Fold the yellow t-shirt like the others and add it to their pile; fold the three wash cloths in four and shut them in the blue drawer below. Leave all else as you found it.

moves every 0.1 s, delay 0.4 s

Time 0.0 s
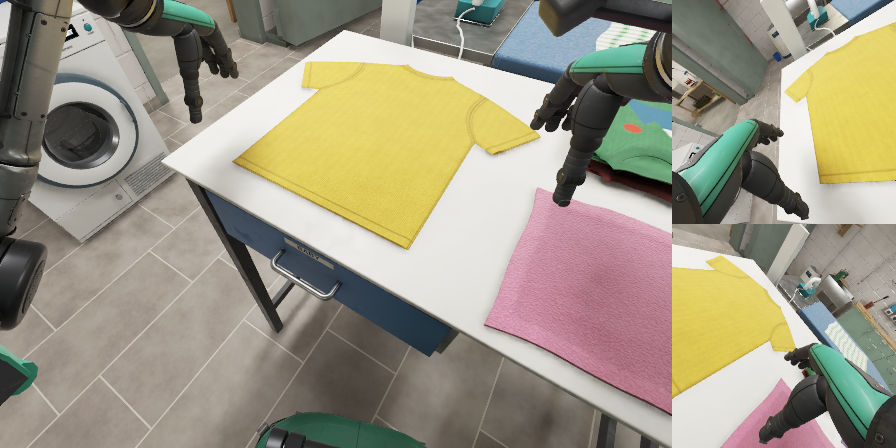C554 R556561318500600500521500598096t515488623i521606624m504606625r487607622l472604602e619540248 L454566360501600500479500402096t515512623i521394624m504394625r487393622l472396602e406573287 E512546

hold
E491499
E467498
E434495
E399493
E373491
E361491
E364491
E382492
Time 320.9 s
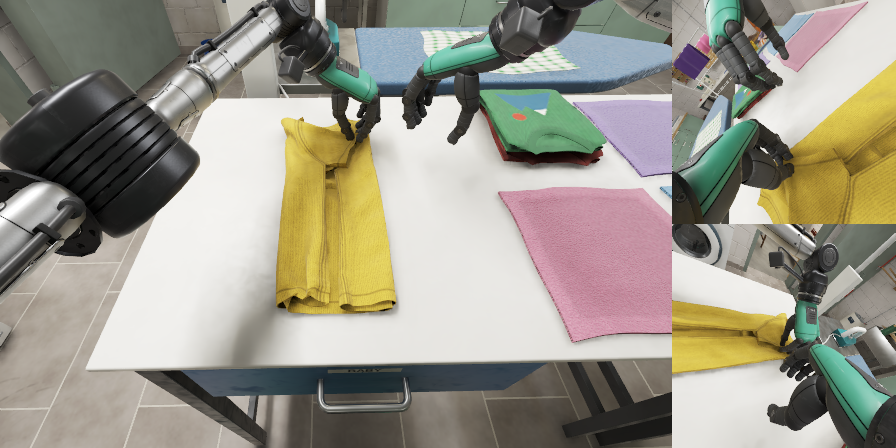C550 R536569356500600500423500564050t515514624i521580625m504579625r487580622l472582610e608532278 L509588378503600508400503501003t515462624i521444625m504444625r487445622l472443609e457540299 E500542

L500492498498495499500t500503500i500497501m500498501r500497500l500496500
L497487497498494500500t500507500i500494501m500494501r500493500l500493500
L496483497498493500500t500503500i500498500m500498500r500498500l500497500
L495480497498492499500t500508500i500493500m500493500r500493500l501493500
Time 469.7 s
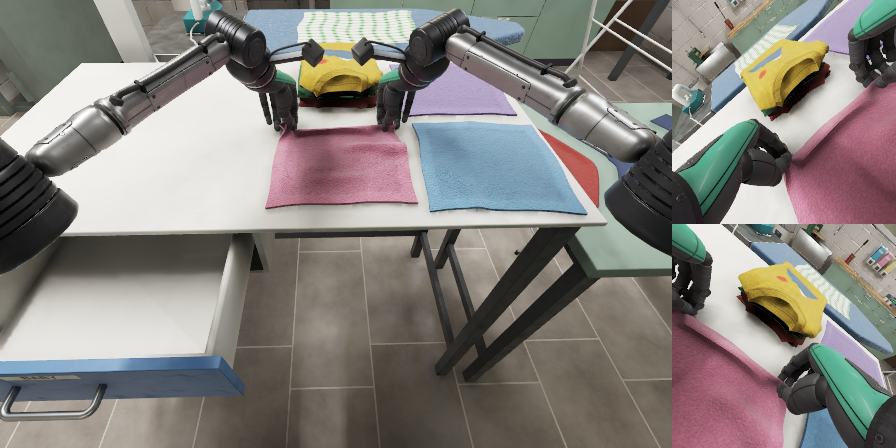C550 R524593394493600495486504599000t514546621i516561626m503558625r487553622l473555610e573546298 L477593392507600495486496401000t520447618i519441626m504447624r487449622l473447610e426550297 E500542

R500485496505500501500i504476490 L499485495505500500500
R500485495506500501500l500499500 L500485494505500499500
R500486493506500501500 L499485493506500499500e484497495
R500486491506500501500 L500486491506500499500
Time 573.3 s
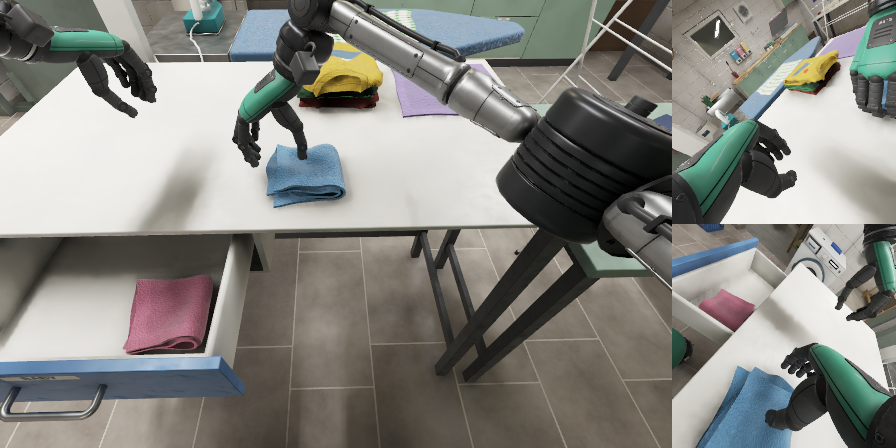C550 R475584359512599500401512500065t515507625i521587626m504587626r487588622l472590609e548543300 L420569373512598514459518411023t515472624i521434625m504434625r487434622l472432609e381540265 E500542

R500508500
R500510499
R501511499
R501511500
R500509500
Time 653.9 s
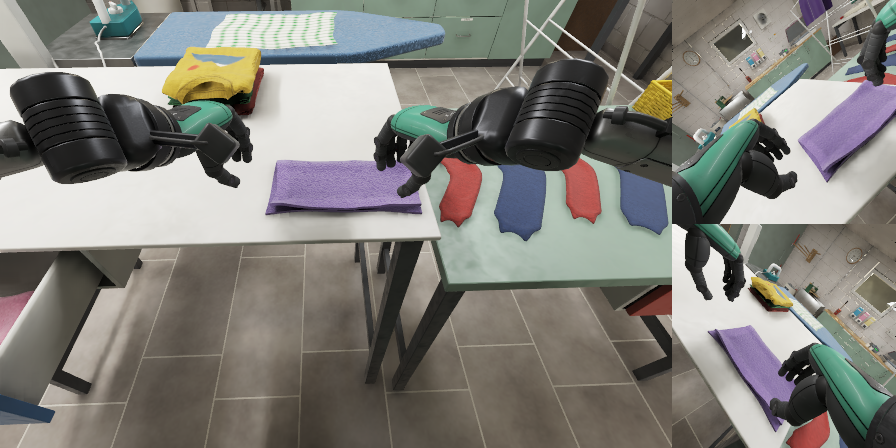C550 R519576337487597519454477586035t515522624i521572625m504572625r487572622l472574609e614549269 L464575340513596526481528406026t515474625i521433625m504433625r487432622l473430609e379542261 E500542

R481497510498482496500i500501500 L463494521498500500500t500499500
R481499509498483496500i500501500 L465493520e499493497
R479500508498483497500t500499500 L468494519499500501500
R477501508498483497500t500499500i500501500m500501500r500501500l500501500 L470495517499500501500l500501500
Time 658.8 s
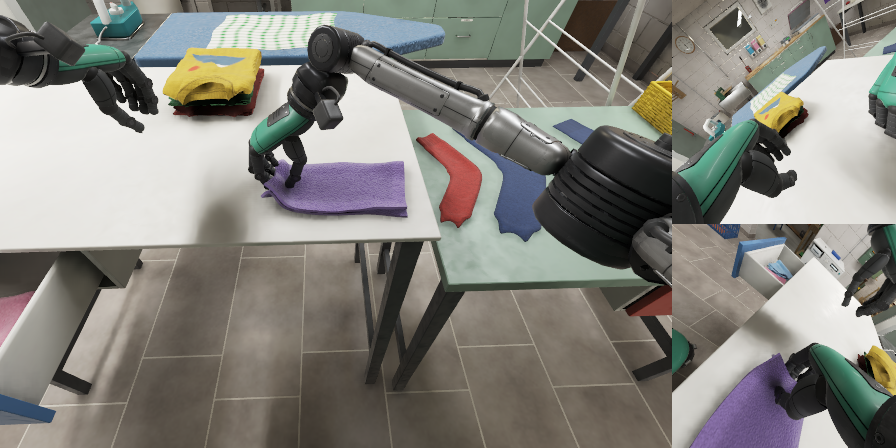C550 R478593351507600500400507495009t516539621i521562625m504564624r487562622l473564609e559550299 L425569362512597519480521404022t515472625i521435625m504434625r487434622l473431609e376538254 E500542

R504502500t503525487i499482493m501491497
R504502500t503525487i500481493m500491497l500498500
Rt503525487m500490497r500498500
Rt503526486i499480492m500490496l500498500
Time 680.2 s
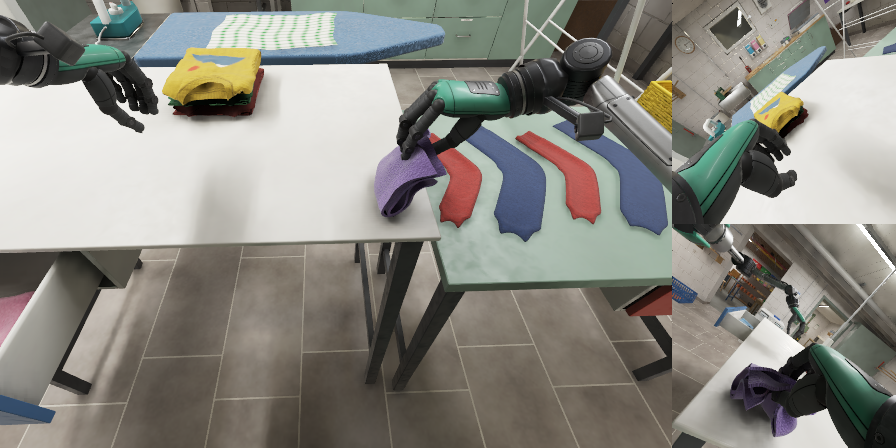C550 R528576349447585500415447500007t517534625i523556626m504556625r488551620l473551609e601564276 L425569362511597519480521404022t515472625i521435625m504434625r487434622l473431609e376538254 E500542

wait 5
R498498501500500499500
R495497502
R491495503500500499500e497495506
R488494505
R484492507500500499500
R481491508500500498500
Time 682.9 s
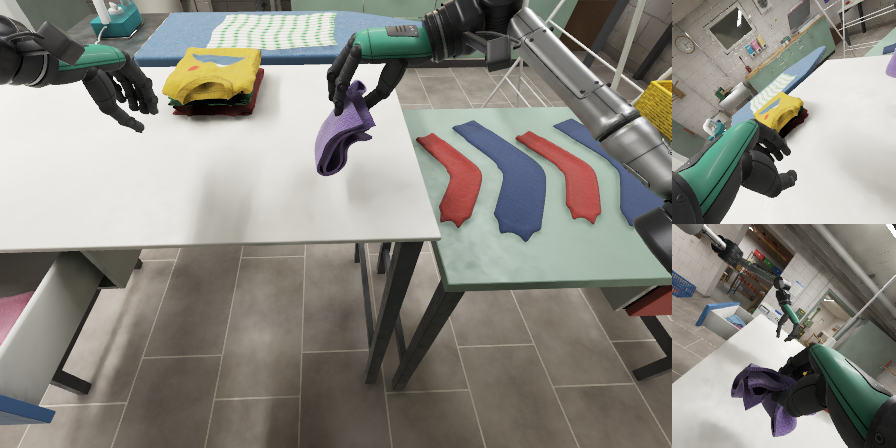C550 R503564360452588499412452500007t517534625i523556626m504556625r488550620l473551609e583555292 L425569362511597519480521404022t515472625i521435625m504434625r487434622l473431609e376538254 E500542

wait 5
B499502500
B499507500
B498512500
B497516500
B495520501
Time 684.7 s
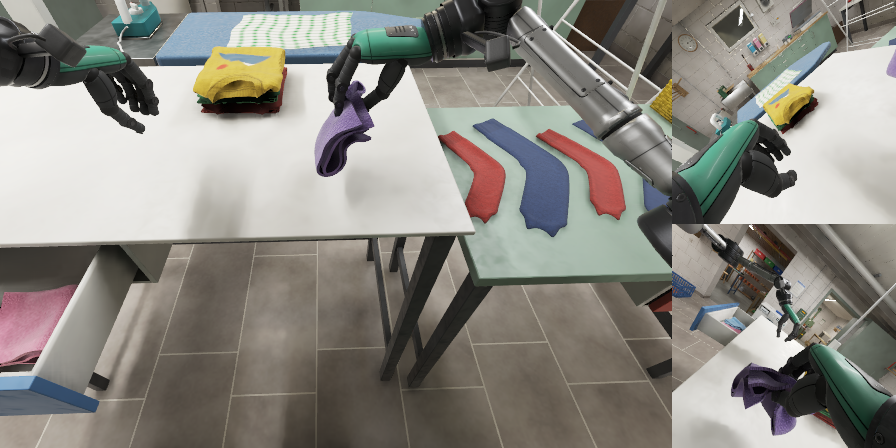C550 R503564360453588500412453500007t517534625i523556626m504556625r488550620l473551609e583554292 L425569363511597519480521404022t515472625i521435625m504434625r487434622l473431609e376538255 E500542

B488552501
B488554501
B487556501
B487558502
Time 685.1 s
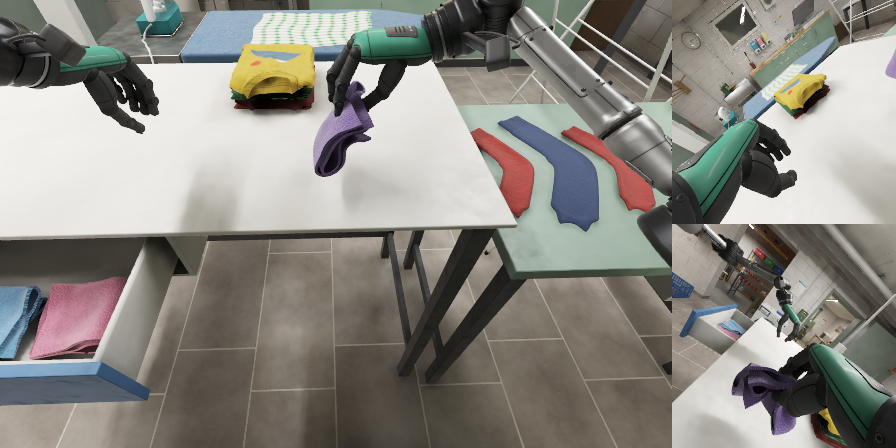C550 R503564360453588500412453500007t517534625i523556626m504555624r488550620l473551609e583554292 L425570363511597519480521404022t515472625i521435625m504434625r487434622l473431609e376538254 E500542

B487559502
B487560501
B487560501
B487559501
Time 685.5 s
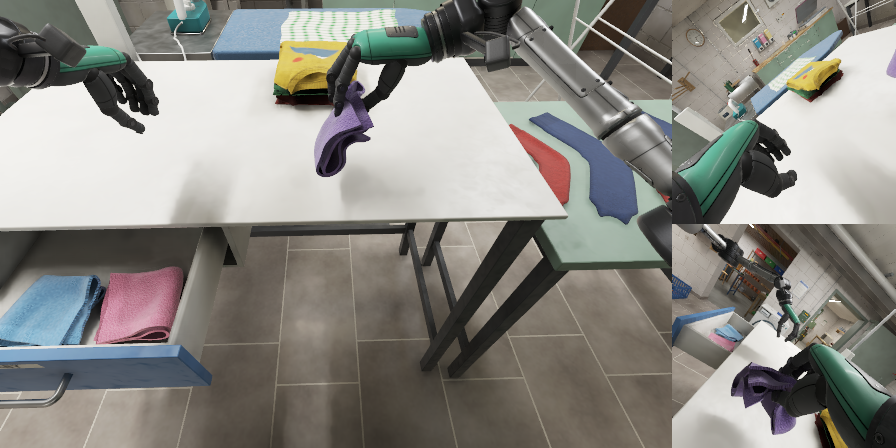C550 R503564360453588499412453500007t517534625i523556626m504555624r488550620l473551609e580554292 L425570363511597519480521404022t515472625i521435625m504434625r487434622l473431609e373538253 E500542

B487559501
B486559501
B487558501
B487556502
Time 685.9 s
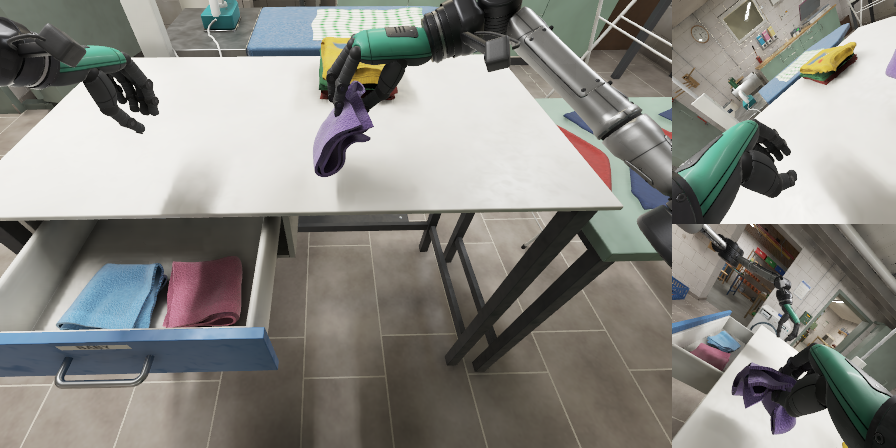C550 R503564360453588500412453500007t517534625i523556626m504555624r488550620l473551609e583554292 L425570363512597519480521404022t515472625i521435625m504434625r487434622l473431609e376538254 E500542

B488554501
B488552501
B489550501
B490547501
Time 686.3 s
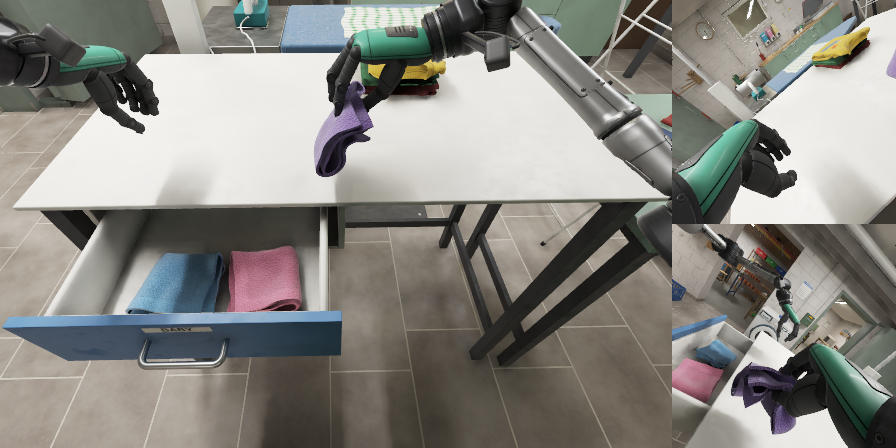C550 R503564360453588500412453500007t517534625i523556626m504555624r488550620l473551609e583554292 L425570363512597519480521404022t515472625i521435625m504434625r487434622l473431609e376538254 E500542

B491544501
B491540501
B492536501
B493532501
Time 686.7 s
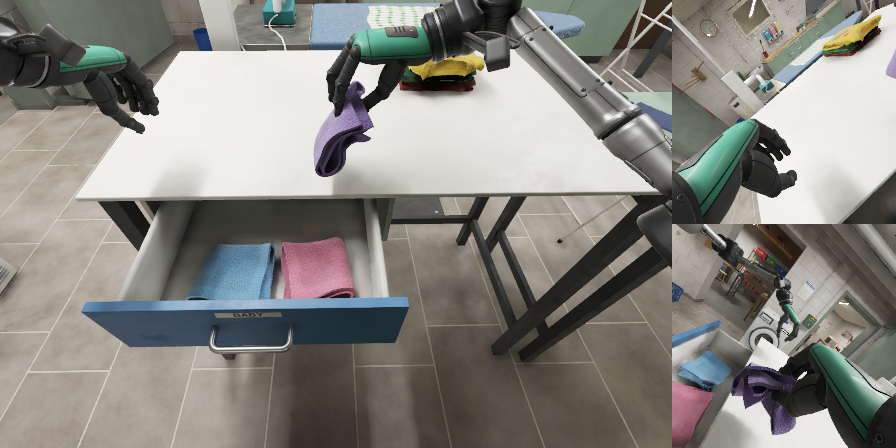C550 R503564360453588500412453500007t517534625i523556626m504555624r488550620l473551609e583554292 L425570363512597519480521404022t515472625i521435625m504434625r487434622l473431609e376538254 E500542

B494529501
B494525500
B495521500
B496516500
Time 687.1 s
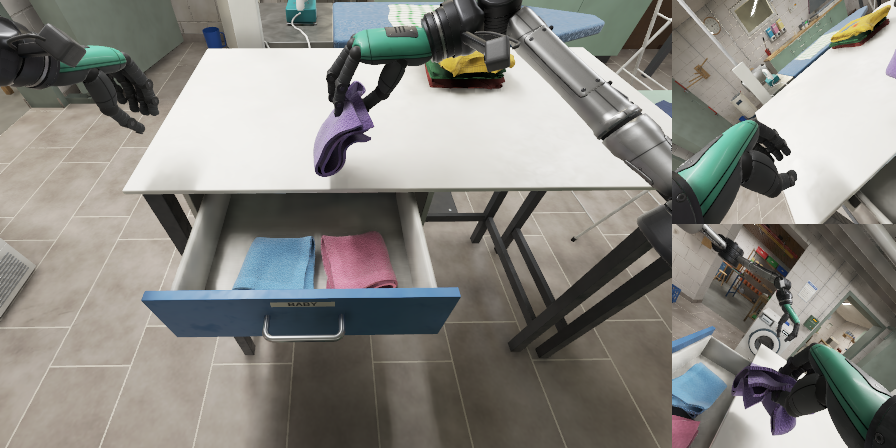C550 R503564360453588500412453500007t517534625i523556626m504555624r488550620l473551609e584554292 L426570363512597519480521404022t515472625i521435625m504434625r487434622l473431609e377538254 E500542

B498511501
B499506500
hold
hold
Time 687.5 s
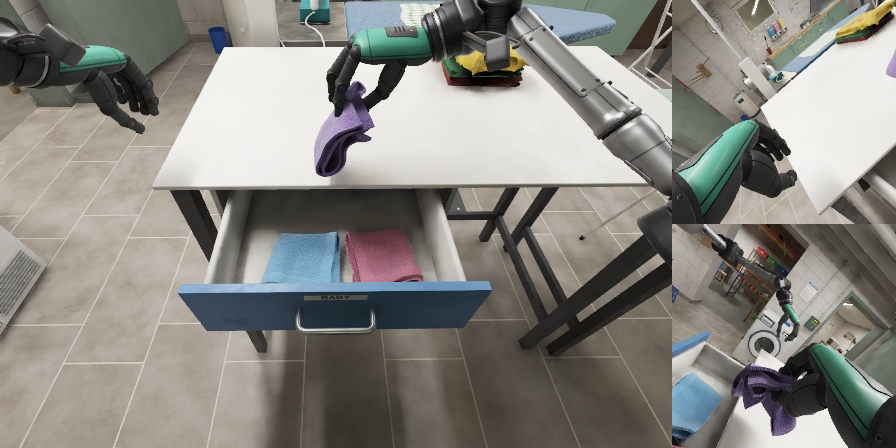C550 R503564360453588500412453500007t517534625i523556626m504555624r488550620l473551609e584554292 L426570363512597519480521404022t515472625i521435625m504434625r487434622l473431609e377538254 E500542

hold
L500499499
hold
hold
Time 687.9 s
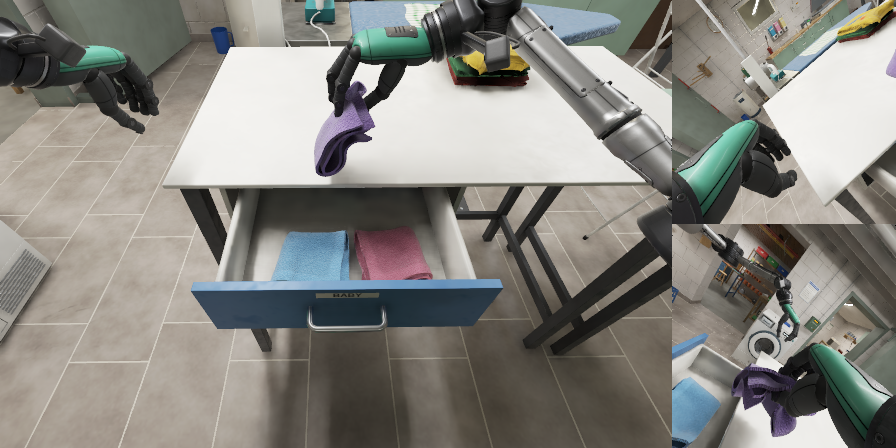C550 R503564360453588500412453500007t517534625i523556626m504555624r488550620l473551609e583554292 L426570363512597519480521404022t515472625i521435625m504434625r487434622l473431609e377538254 E500542

hold
hold
R497500495
R493501490
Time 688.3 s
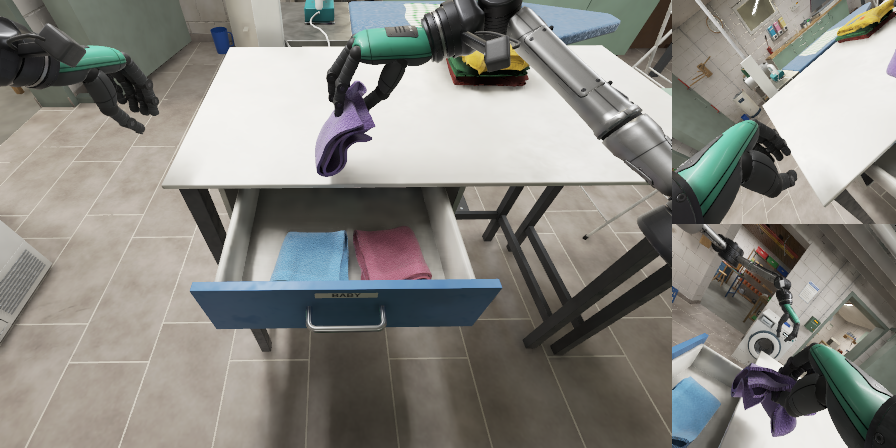C550 R503564360453588500412453500007t517534625i523556626m504555624r488550620l473551609e583554292 L425570362511597519480521404022t515472625i521435625m504434625r487434622l473431609e376538254 E500542

R489502482500500499500
R485502476
R480503471
R478505468500499499500
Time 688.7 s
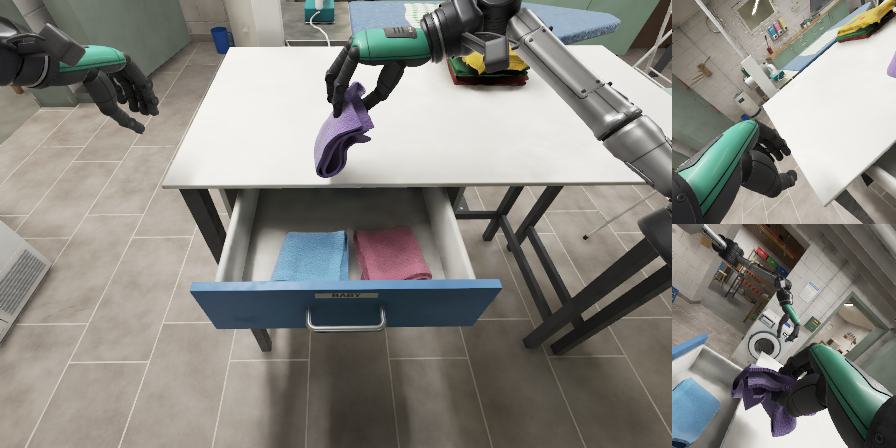C550 R502564359453588500412453500007t517534625i523556626m504555624r488550620l473551609e583555292 L425570362511597519480521404022t515472625i521435625m504434625r487434622l473431609e376538254 E500542

R478505468
R479506471500500498500e506503496
R481506477e504501498
R484507483500500499500e500501499
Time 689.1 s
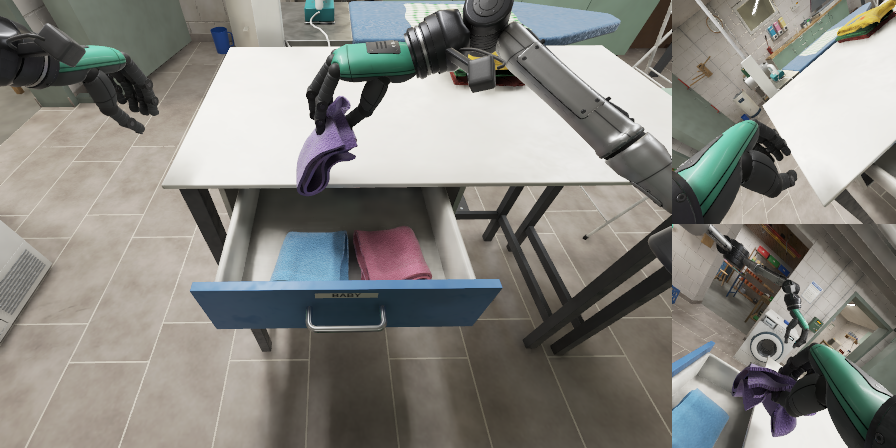C550 R496566349454589500411454500007t517534625i523556626m504555624r488550620l473551609e587558290 L425570362512597519480521404022t515472625i521435625m504434625r487434622l473431609e376538254 E500542

R487510489500499498500
R489515493
R490521496500500497500
R491526497500500497500
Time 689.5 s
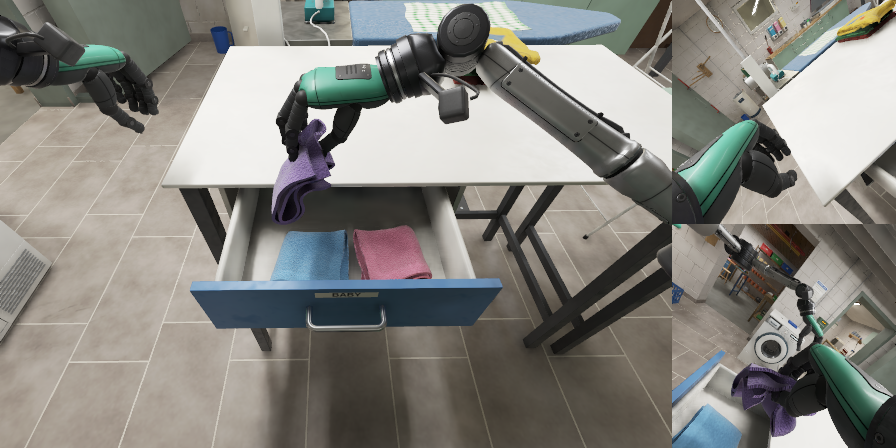C550 R487568338456590500410456499007t517533625i523556626m504555624r488550620l473551609e589559288 L425569362512597519480521404022t515472625i521435625m504434625r487434622l473431609e376538254 E500542

R492529498500500497500
R493531497500500497500
R495530498t503542478
R497527499500500498500
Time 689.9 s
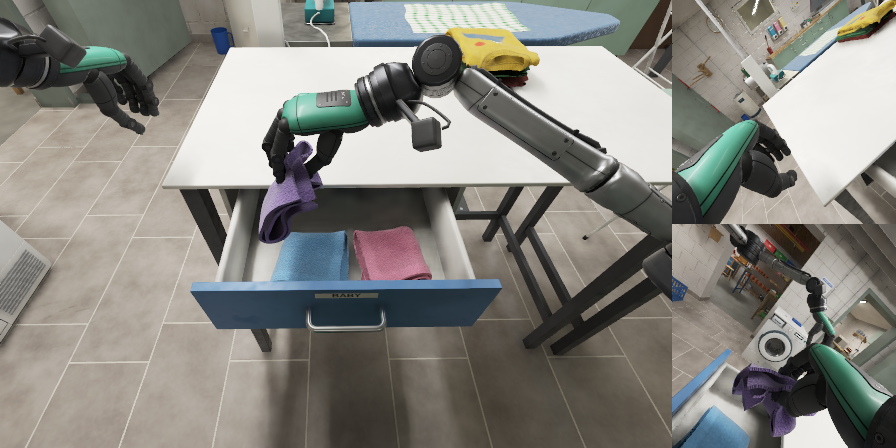C550 R483576336459591500409459499007t517533625i523556626m504555624r488550620l473551609e587562288 L425570363511597519480521404022t515472625i521435625m504434625r487434622l473431609e376538254 E500542

R499525499e499506497
R500523499e501506497
R502521500m501489496e501507496
R503520500
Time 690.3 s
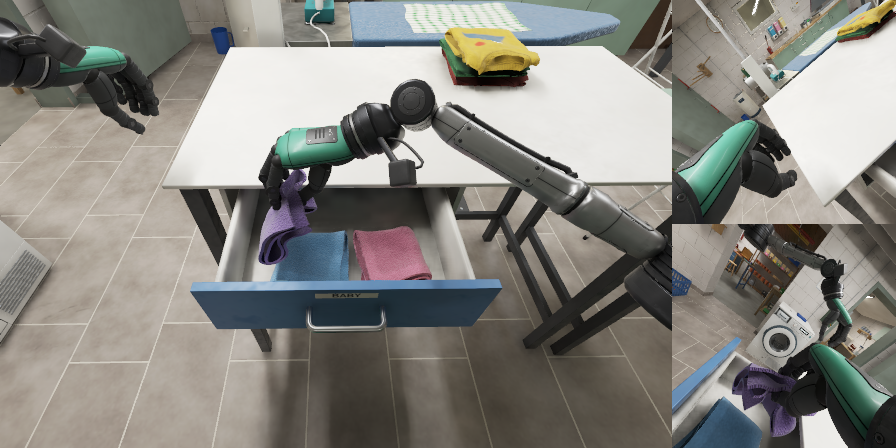C550 R480588335462592499408462499007t517533625i523556625m504555624r488550620l473551609e585566287 L425570363511597519480521404022t515472625i521435625m504434625r487434622l473431609e376538254 E500542

R506515500i497478490
R509514499500501501500l500499500
R514511500500501502500
R517510500500500503500
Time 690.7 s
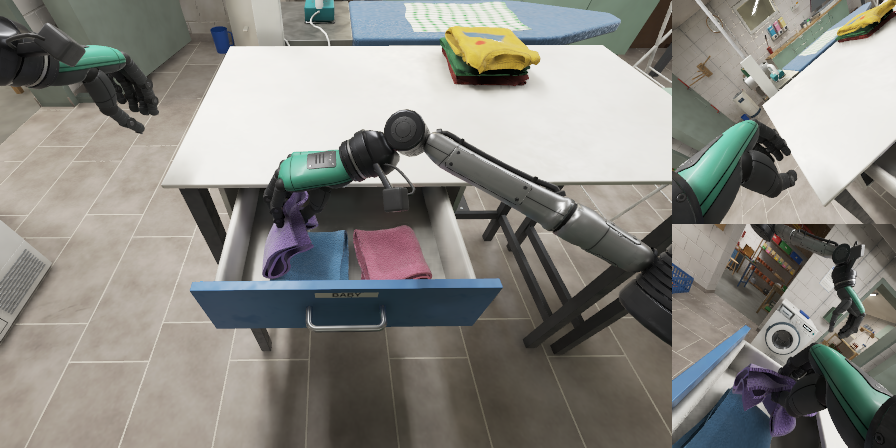C550 R481598335463593499407463499007t517533625i523555625m505555625r488550620l473551609e585569285 L425569362511597519480521404022t515472625i521435625m504434625r487434622l473431609e376538254 E500542

R518508499500500503500
R517509499500500502500
R516509499500500502500
R517508500500500502500
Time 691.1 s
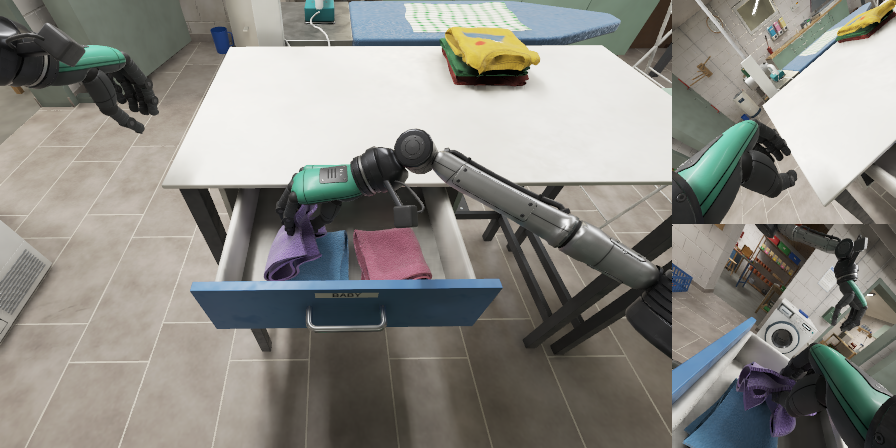C550 R485603335461592500408461499007t516533625i520556626m505554625r488550620l473551609e587572282 L425569362512597519480521404022t515472625i521435625m504434625r487434622l473431609e376538254 E500542

R516508500500500502500
R516507500500500502500
R512505500i500477489m500489495
R508504500
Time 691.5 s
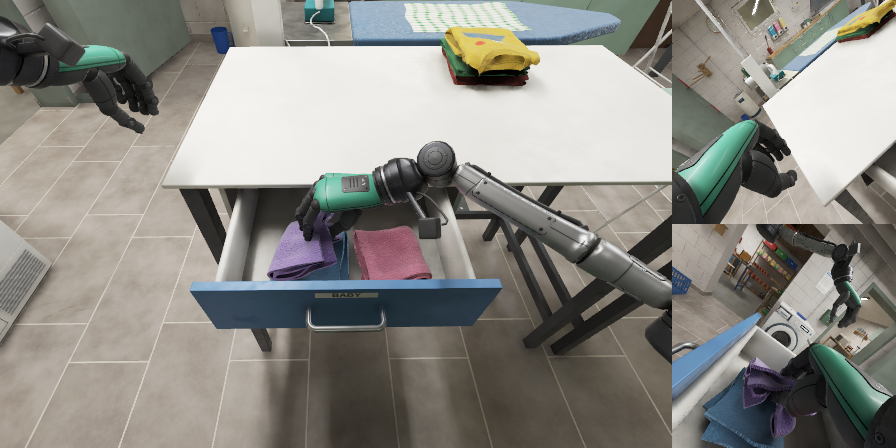C550 R492607334457590500410457499007t516533625i520556626m505554625r488550620l473550609e591574278 L425569362512597519480521404022t515472625i521435625m504434625r487434622l473431609e376538254 E500542

R504502500
hold
hold
R500499500
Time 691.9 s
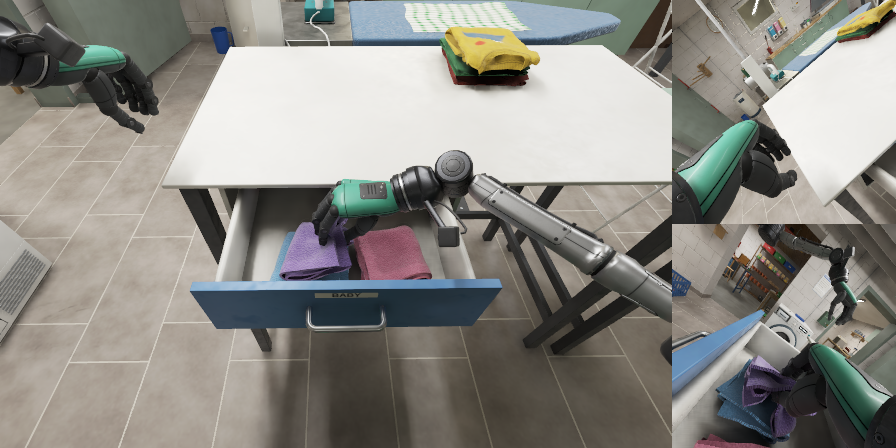C550 R497610335455589500411455499007t516533625i520556626m505555625r488550620l473550609e594576274 L425569362511597519480521404022t515472625i521435625m504434625r487434622l473431609e376538254 E500542

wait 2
R499502500
R498504500
R497507500
R496508500500500501500
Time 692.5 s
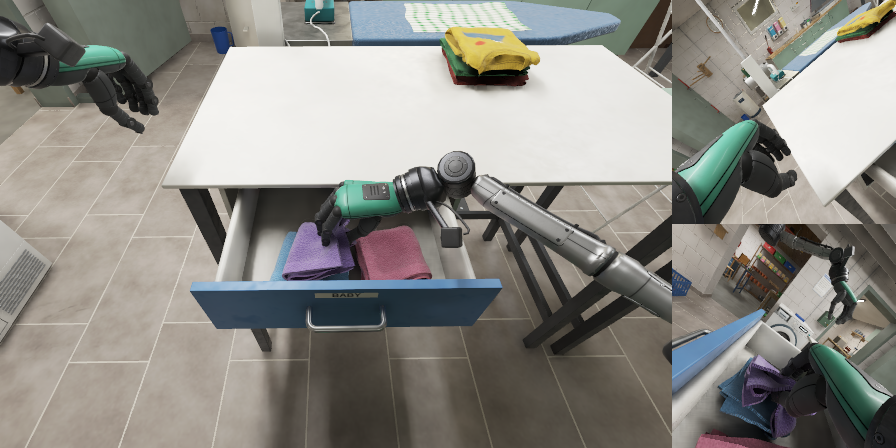C550 R498610335455589500411455499007t516533625i520556626m505555625r488550620l473550609e594576274 L425569362511597519480521404022t515472625i521435625m504434625r487434622l473431609e376538254 E500542

R496508500e497501501
R497506500
hold
R499501499
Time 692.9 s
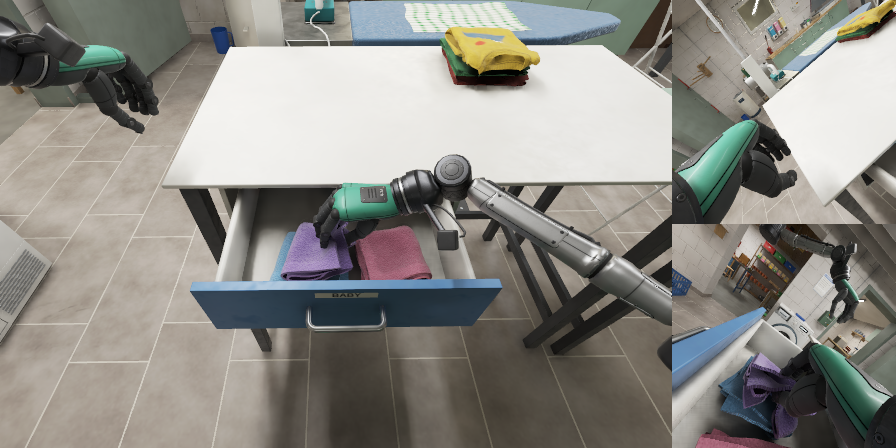C550 R497612335455589500411455499007t516533625i520556626m505555625r488550620l473550609e593577274 L425569362511597519480521404022t515472625i521435625m504434625r487434622l473431609e376538254 E500542

hold
hold
hold
Rt504542480i499477490
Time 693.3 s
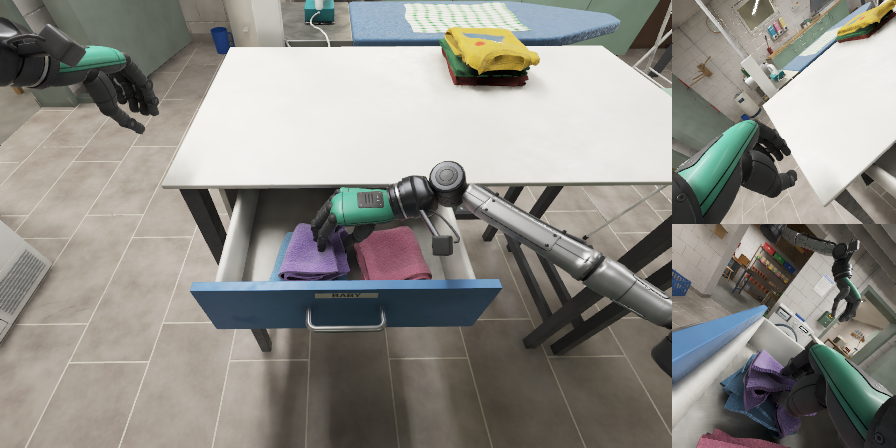C550 R496614335454589500411454499007t516534625i520556626m505555625r488550620l473550609e592577274 L425570363511597519480521404022t515472625i521435625m504434625r487434622l473431609e376538254 E500542

R500499500500500499500t503534486i500483493m500492497r500501500l499502500
R501498500t500513495i500497497m499502499r499509501l499509500
R502498500500500498500t498505499i499500499m499502500r499507501l500506500
R503498500500500497500t497498499i498506499m499507500r499511501l500511500
R504498500500500497500t498501499i499501500m500502500r500504501l500505500
R506497499500500497500t498497498i499506499m500507499r500507500l500507500
R508497499500500496500t498500498i500502499m500503499r500501500l500503500
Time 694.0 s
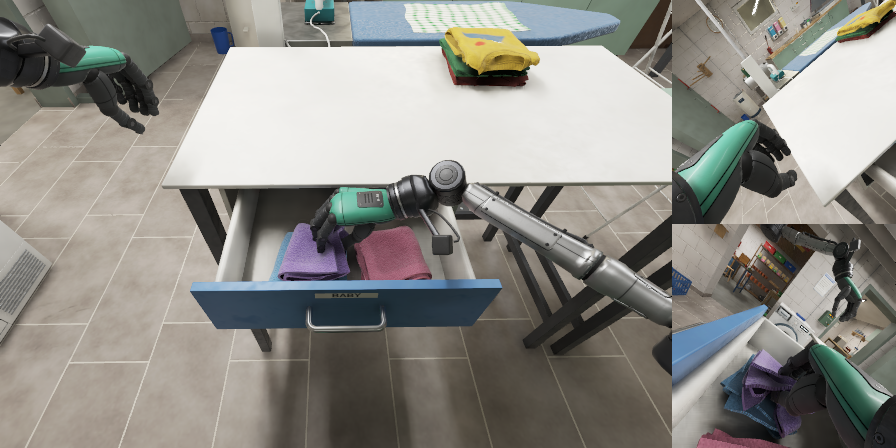C550 R496614335455589500411455499010t517533625i522558626m504558625r488555621l472556609e592577274 L425570363511597519480521404022t515472625i521435625m504434625r487434622l473431609e376538254 E500542

R510497500500500496500t499494499i500507499m500509500r500506500l500508500
R510498500500500497500t499493499m500505500r500506500l500507500
R510498499500500497500t500494500
R510497499t501498501i500501501r500503500l500503500
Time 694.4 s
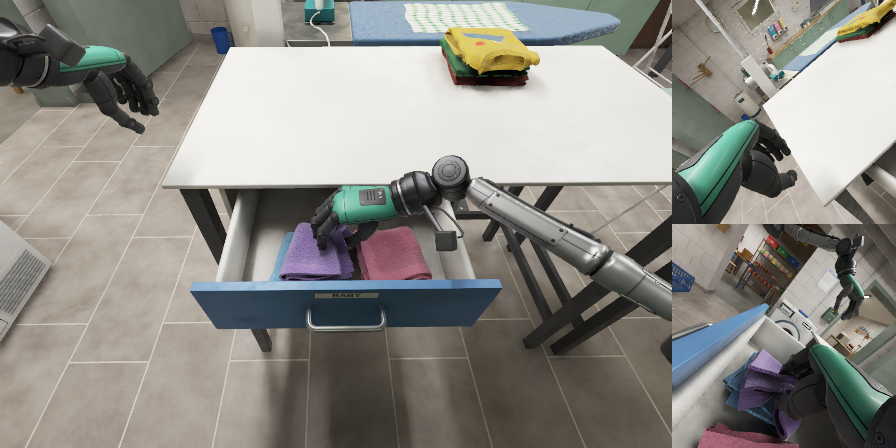C550 R499613335460592500408460499020t515529624i520565625m504565625r487564622l472565609e594575275 L425570363512597519480521404022t515472625i521435625m504434625r487434622l473431609e376538254 E500542

R509496500500500498500
R508495500500500498500
R507491500500500498500
R506487500500500498500
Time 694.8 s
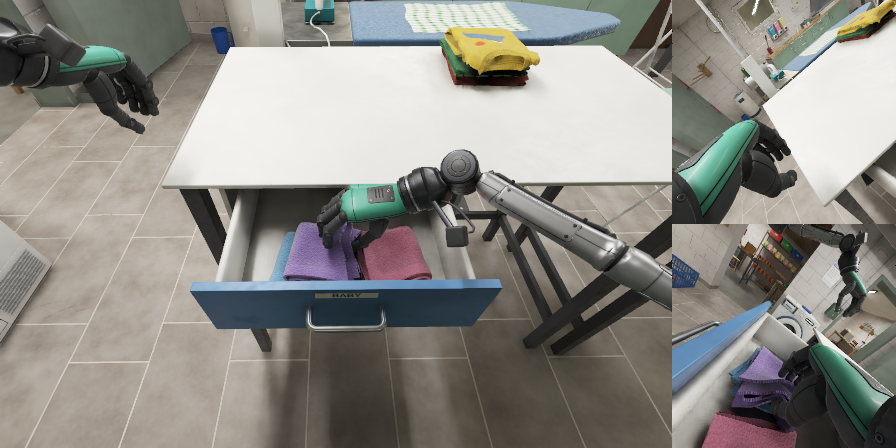C550 R503613335464593500407464499031t514523623i521570625m504570625r487569622l472571609e596573274 L425570363512597519480521404022t515472625i521435625m504434625r487434622l473431609e376538254 E500542

R506481500500500498500
R505478499500500498500
R504481500500500498500
R502486500
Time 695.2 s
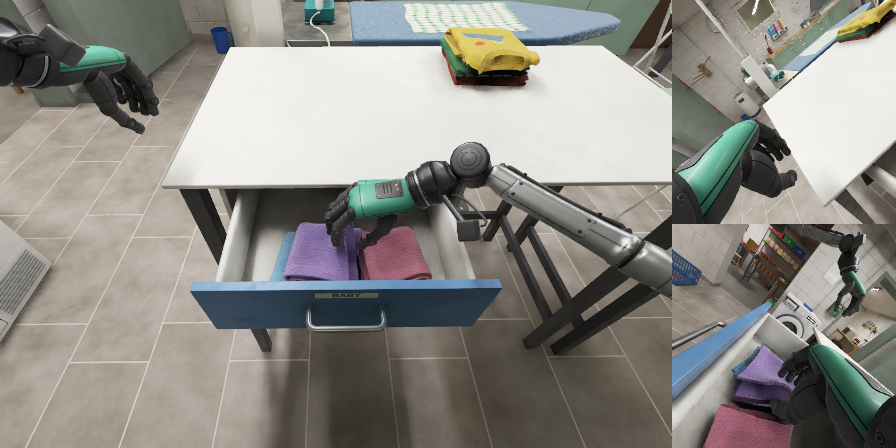C550 R506609335467594500406467499031t515524624i521570626m504570625r487570622l472572609e599571274 L425570363512597519480521404022t515472625i521435625m504434625r487434622l473431609e376538254 E500542

R501493500
hold
hold
R497501501500500497500t500502500i500498500m500498501r500498500l500498500
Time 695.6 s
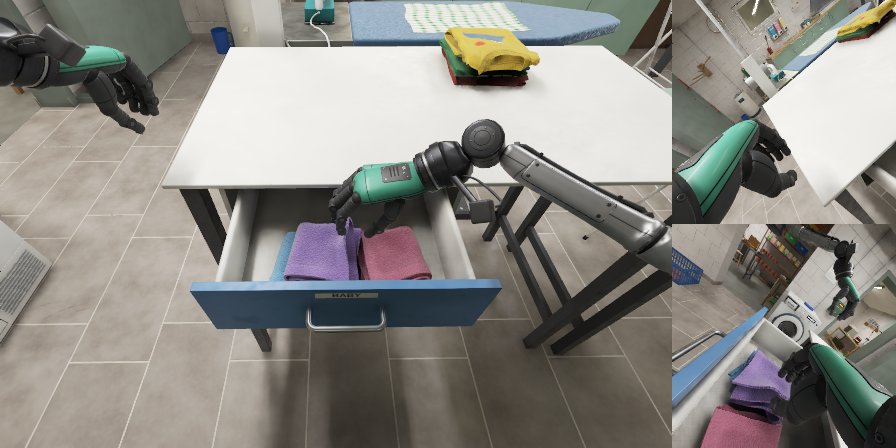C550 R508602335469595500405469499031t515524624i521570626m504570625r487570622l472572609e600568275 L425570363511597519480521404022t515472625i521435625m504434625r487434622l473431609e376538254 E500542

R494502503500500493500t501506499i500496499m500499500r500497500l500496500
R491504506500500488500t500503500i500497500m500499500l500498500e488489517
R490506507500500486500t500504499i500497499m500499499r500497500l500497500e485488520
R490507507500500487500t501513497i500493498m500496499
R493509505500500489500t500501500i500499500m500496500r500498500
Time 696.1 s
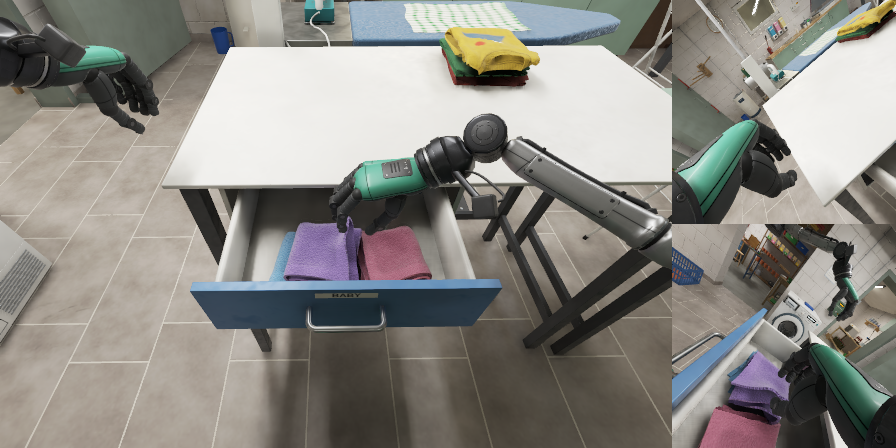C550 R508601335470595500405470499030t515524624i521569626m504569625r487570622l472572609e600567275 L425570363511597519480521404022t515472625i521435625m504434625r487434622l473431609e376538254 E500542

R496509503501500492500t501507498i500496499m500498500
R499510501t499494502i500502501m500500501
R500511500500500498500t500502500i500499500m500499500
R501513500500500498500t501511497i500495499m500496499
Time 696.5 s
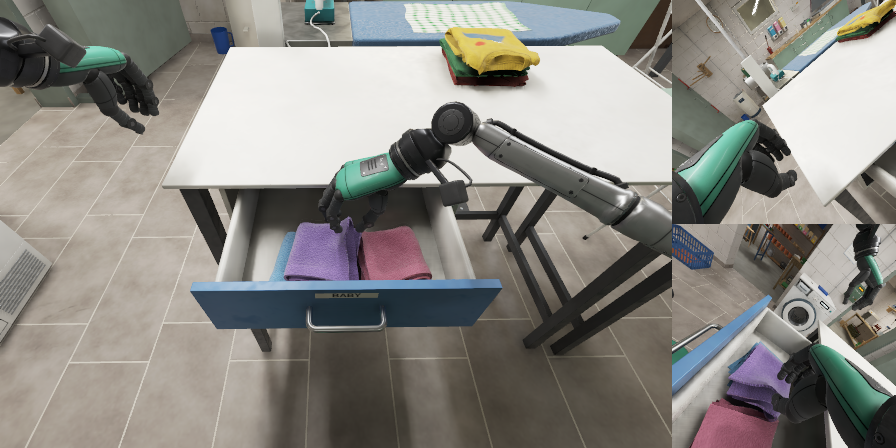C550 R505604337487599500401487499019t515531623i521564624m504567624r487566622l472568609e594563282 L425570362511597519480521404022t515472625i521435625m504434625r487434622l473431609e376538254 E500542

R501512500t500497501i500502501m500499500
R501511500m500501501
R502510499m500502501
R503509499
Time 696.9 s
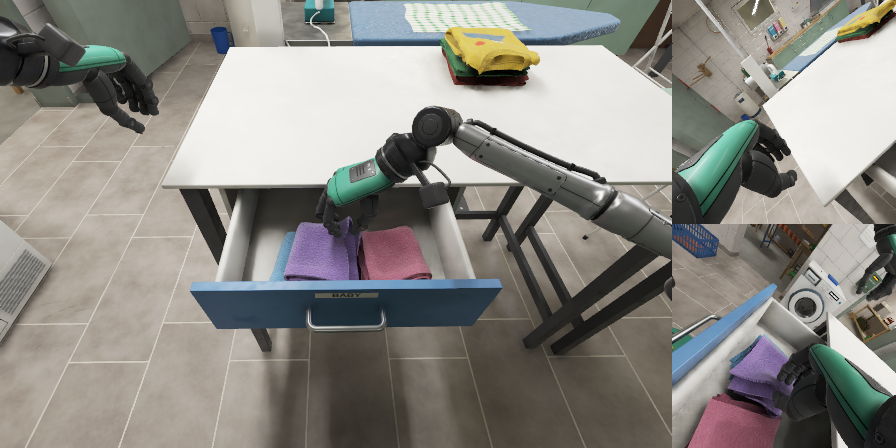C550 R504608338495600500400495499017t515532624i521563625m504565625r487565622l472568609e591563285 L425569362511597519480521404022t515472625i521435625m504434625r487434622l473431609e376538254 E500542

R504508499
R504507498
R504506498
R503504498
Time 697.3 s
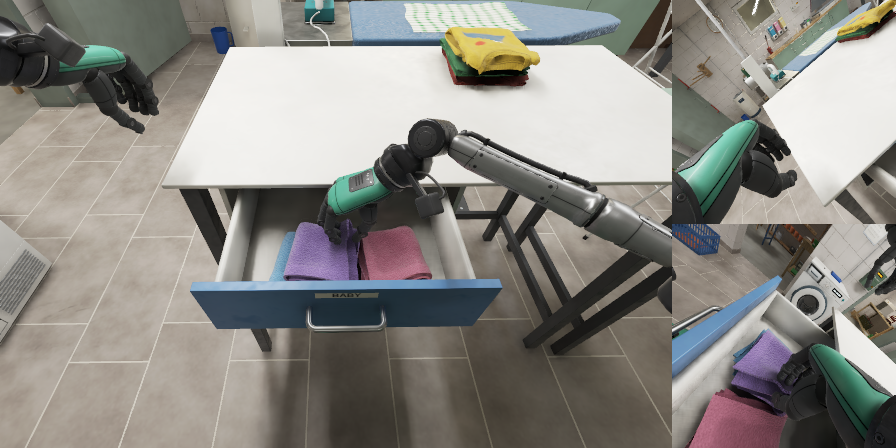C550 R505613338496600500400496499019t515531624i521564626m504564625r487565622l472568609e591565284 L425570362512597519480521404022t515472625i521435625m504434625r487434622l473431609e376538254 E500542

R501502499
R500500499i501500500
R500496499
R500491498500500501500
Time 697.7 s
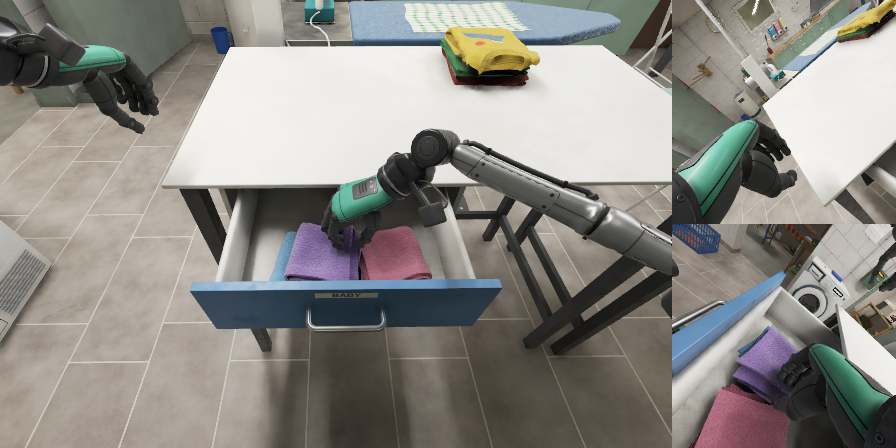C550 R506616338496600500400496499020t515530624i521564626m504564625r487565622l472568609e592566283 L425570362511597519480521404022t515472625i521435625m504434625r487434622l473431609e376538254 E500542

R501484498500501502500m500501500
R502478497500502503500
R502475496500502503500
R501476496500501503500e508491498
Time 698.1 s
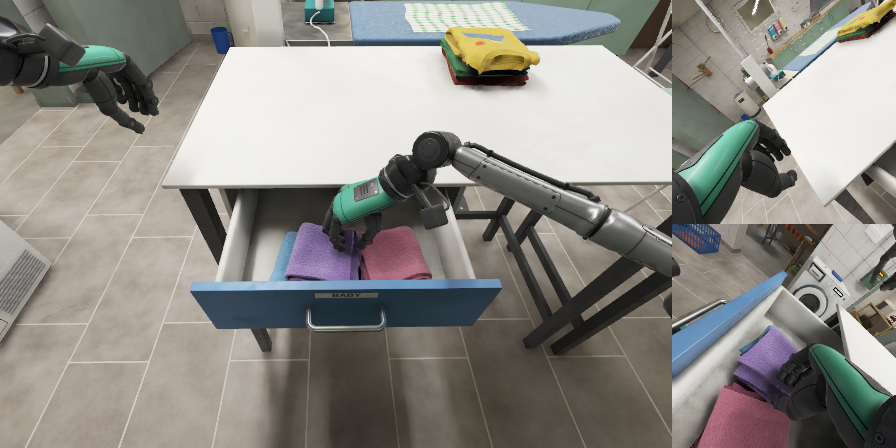C550 R506616337496600500400496499020t515529625i521564626m504564625r487565622l472568609e592566282 L425570362511597519480521404022t515472625i521435625m504434625r487434622l473431609e376538254 E500542

R501481497500501503500e507492499
R500486498500501502500i499500500
R500494499
R500497500
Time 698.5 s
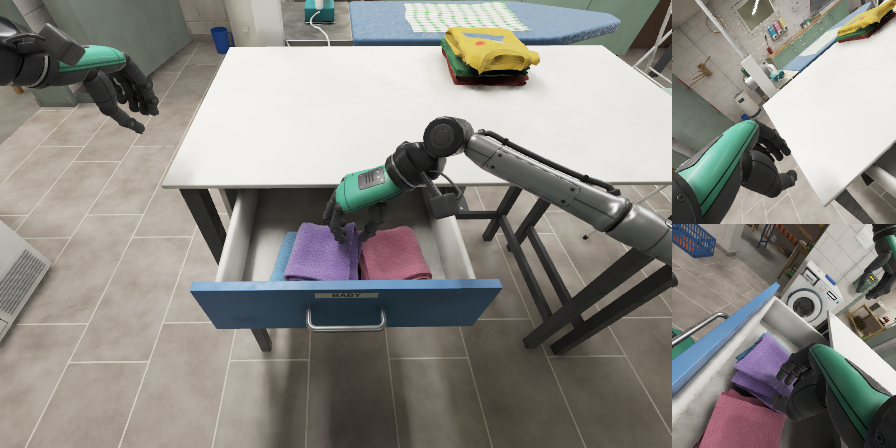C550 R507608336493600501400493501020t515529625i522564626m504565625r487565622l472568609e595564281 L425570362512597519480521404022t515472625i521435625m504434625r487434622l473431609e376538254 E500542

hold
hold
R500494500500501501500t500503500i500498500r500499500l500498500
R501486499500503502500t500508498i500495499m500498499r500497500l500496500
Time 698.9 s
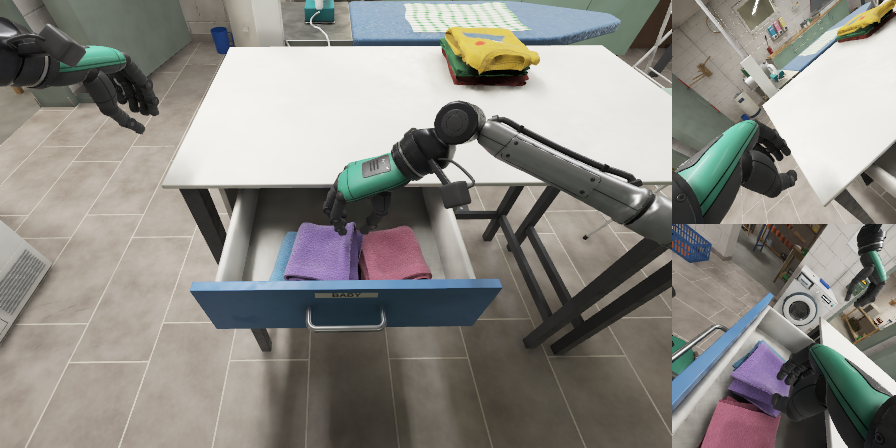C550 R507602335490599501401490502020t515529625i521565626m504565625r487565622l472568609e597562281 L425570362512597519480521404022t515472625i521435625m504434625r487434622l473431609e376538254 E500542

R501477499500505503500t500501500i500499500m500498500r500497500
R502473499500507503500t501508498i500495499m500497500r500496500l500496500
R502474499500508504500t500499501i500499501m500499501r500498500
R502478498501508504500t500499500i500499500m500498500r500498500
R501486498501509504500t500506498i500496498m500497499
